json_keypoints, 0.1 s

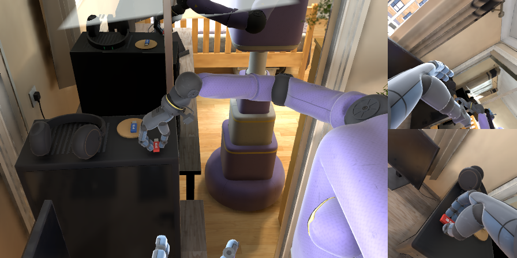R 522 -432 1331, -1 0 -100, 100 6 -1, 15, tips 17 23 106, 26 53 106, 7 53 106. L 425 63 1542, -11 -99 13, -98 13 13, 83, tips 17 11 104, 26 -92 107, 7 -92 107. Camera 444 391 2008, -3 -80 -61, -100 3 1
{"right": {"points": [522.4, -432.0, 1450.8, 504.3, -432.9, 1330.9, 538.9, -430.8, 1330.7], "thumb": [16.7, 22.7, 105.6], "index": [26.3, 52.9, 106.3], "middle": [7.2, 52.9, 106.3]}, "left": {"points": [438.2, 181.0, 1526.1, 374.8, 69.2, 1548.7, 475.7, 56.3, 1535.0], "thumb": [16.7, 10.8, 104.2], "index": [26.3, -91.7, 106.6], "middle": [7.2, -91.7, 106.6]}}

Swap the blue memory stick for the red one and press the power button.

{"right": {"points": [522.2, -432.2, 1453.4, 511.3, -432.7, 1333.5, 531.5, -431.5, 1333.3], "thumb": [17.3, 26.2, 105.0], "index": [26.3, 50.3, 105.4], "middle": [7.2, 51.3, 105.4]}, "left": {"points": [438.0, 181.2, 1525.9, 374.7, 69.3, 1548.5, 475.5, 56.5, 1534.9]}}
